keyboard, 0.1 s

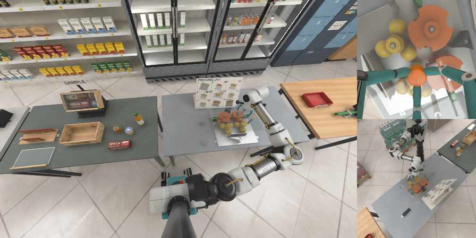R 495 859 494, 0 100 -1, 72 0 69, 27, tips 0 -19 198, 17 11 199, -18 12 199. Base. Camera 1022, -1 87 48, 100 1 0

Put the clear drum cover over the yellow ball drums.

> x15
